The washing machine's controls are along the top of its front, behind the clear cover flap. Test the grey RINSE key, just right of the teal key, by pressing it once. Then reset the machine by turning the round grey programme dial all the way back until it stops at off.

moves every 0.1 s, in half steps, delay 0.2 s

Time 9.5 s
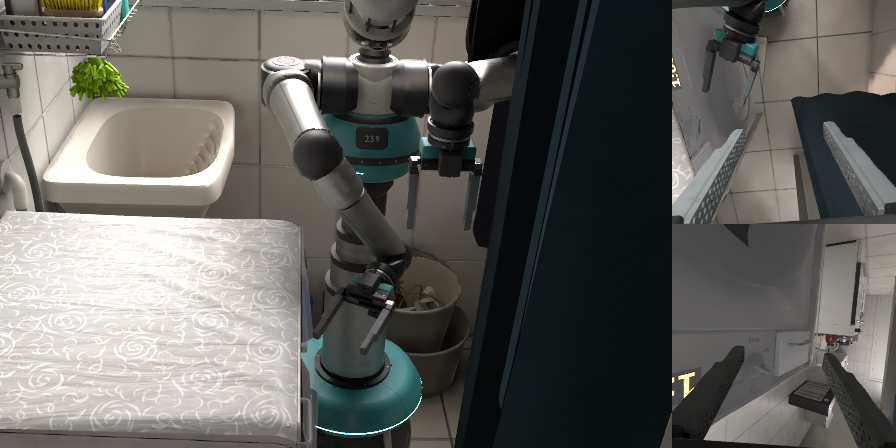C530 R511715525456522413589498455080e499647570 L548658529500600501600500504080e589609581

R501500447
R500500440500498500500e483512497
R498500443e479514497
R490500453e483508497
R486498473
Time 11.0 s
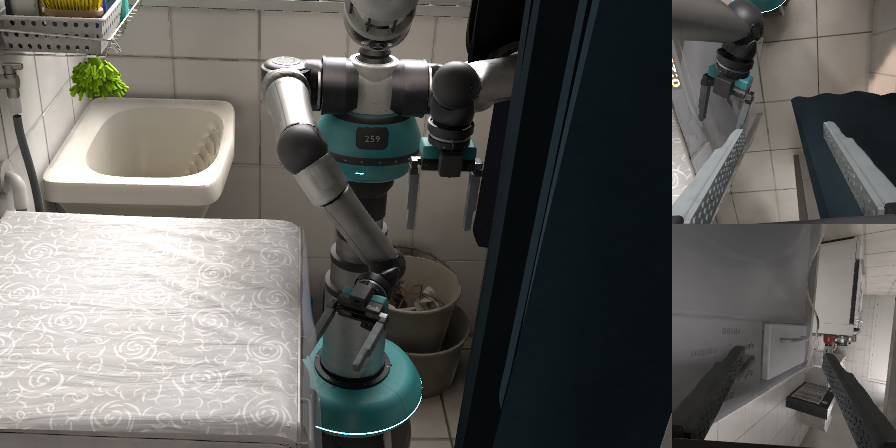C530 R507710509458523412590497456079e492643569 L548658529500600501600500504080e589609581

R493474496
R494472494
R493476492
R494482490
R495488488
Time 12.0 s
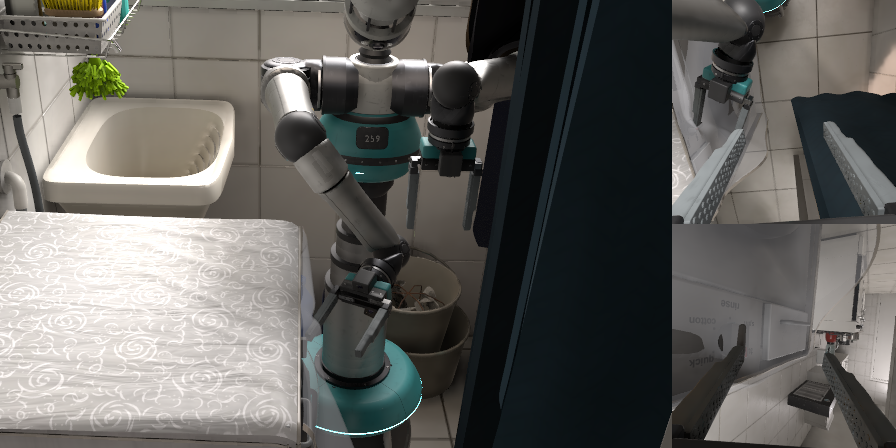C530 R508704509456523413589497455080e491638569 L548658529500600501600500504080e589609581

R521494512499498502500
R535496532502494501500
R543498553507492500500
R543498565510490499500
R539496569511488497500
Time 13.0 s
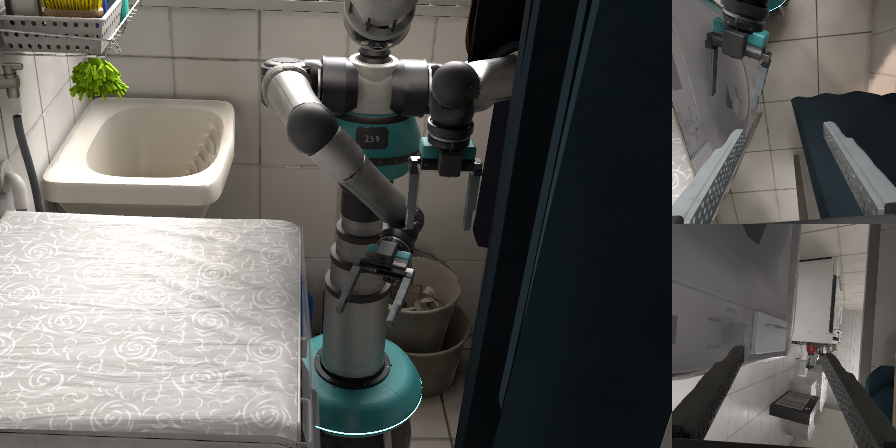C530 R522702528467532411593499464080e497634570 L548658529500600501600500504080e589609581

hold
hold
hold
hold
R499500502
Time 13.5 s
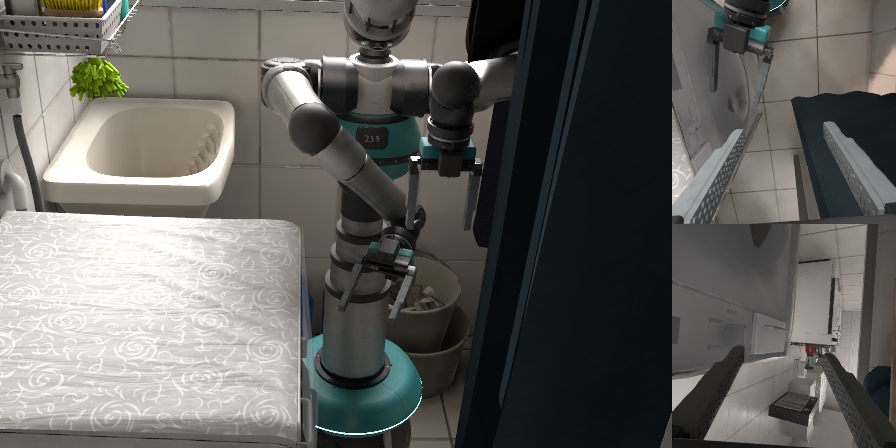C530 R522702529466532412593499464080e497634570 L548658529500600501600500504080e589609581

hold
hold
hold
hold
hold
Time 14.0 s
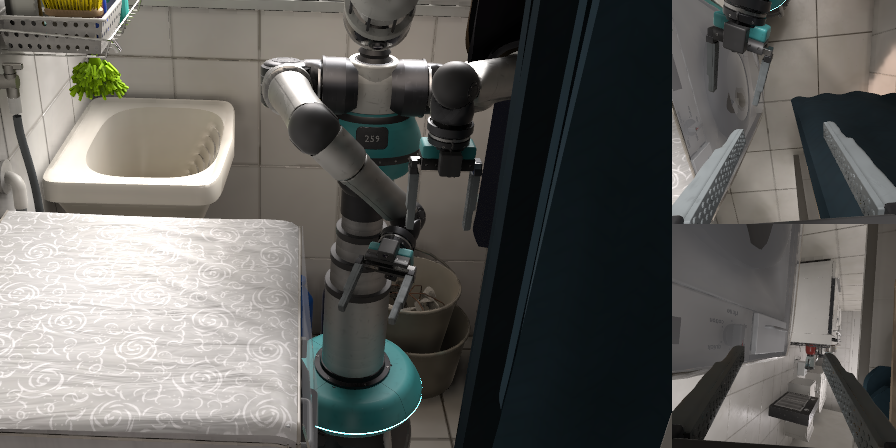C530 R522702529466532412593499464080e497634570 L548658529500600501600500504080e589609581

hold
hold
hold
hold
hold
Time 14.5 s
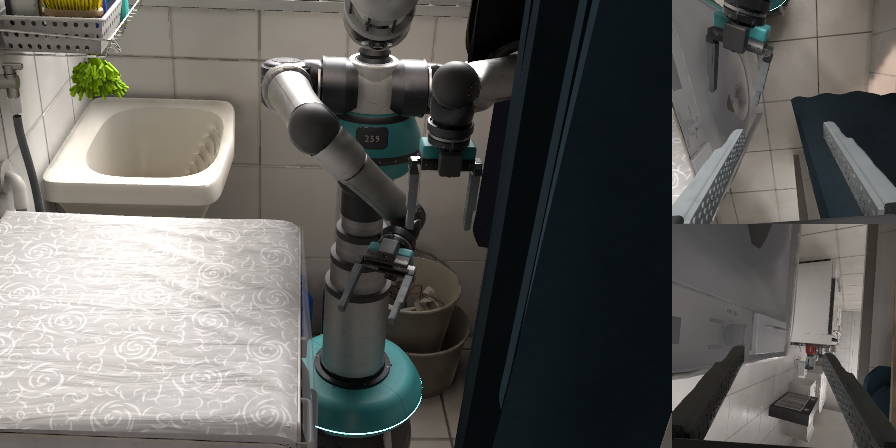C530 R522702529466532412593499464080e497634570 L548658529500600501600500504080e589609581

hold
hold
hold
hold
hold
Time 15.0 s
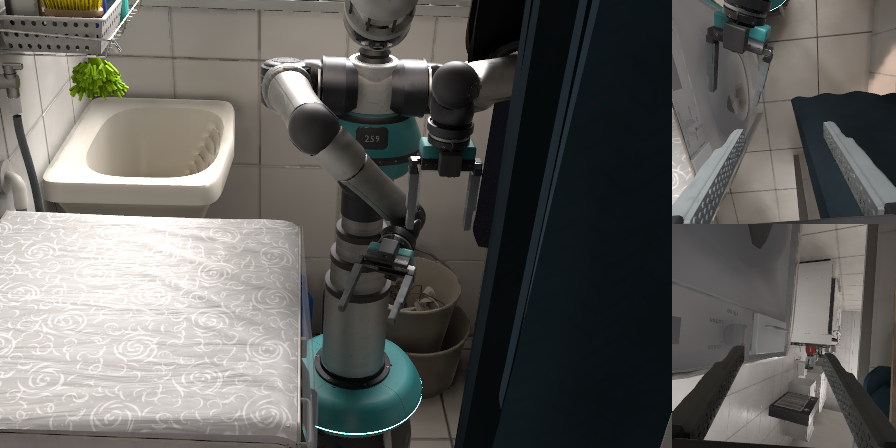C530 R522702529466532412593499464080e497634570 L548658529500600501600500504080e589609581

hold
hold
hold
hold
hold
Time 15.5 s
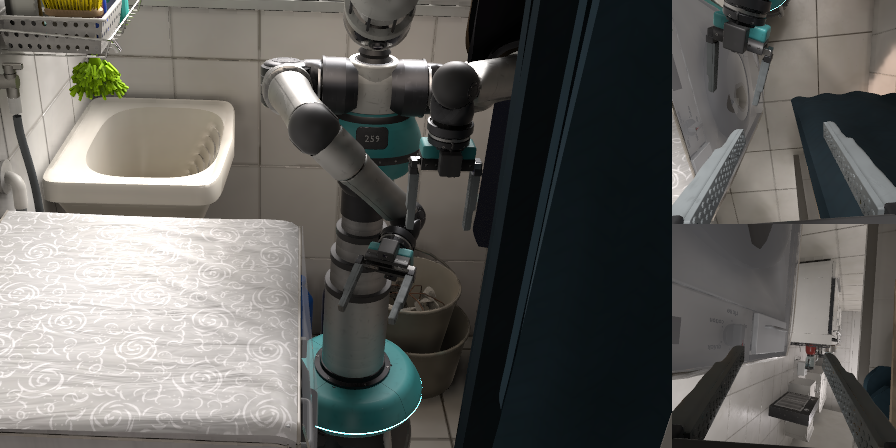C530 R522702529466532412593499464080e497634570 L548658529500600501600500504080e589609581

hold
hold
hold
hold
hold
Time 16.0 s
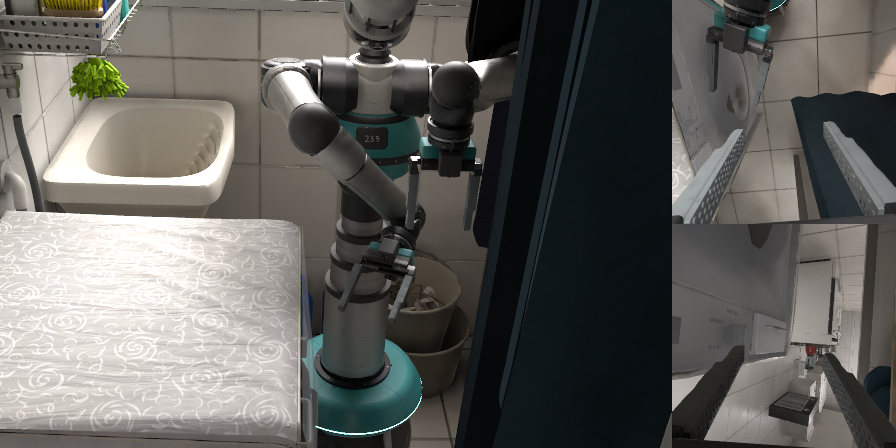C530 R522702529466532412593499464080e497634570 L548658529500600501600500504080e589609581

hold
hold
hold
hold
hold
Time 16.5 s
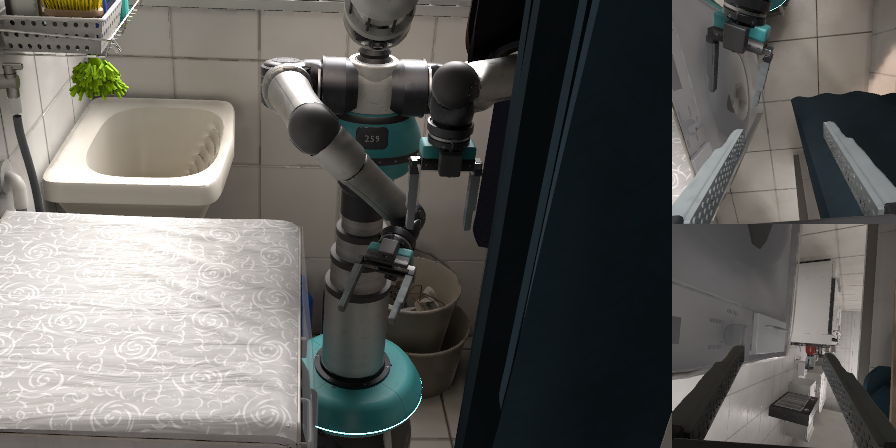C530 R522702529466532412593499464080e497634570 L548658529500600501600500504080e589609581

done
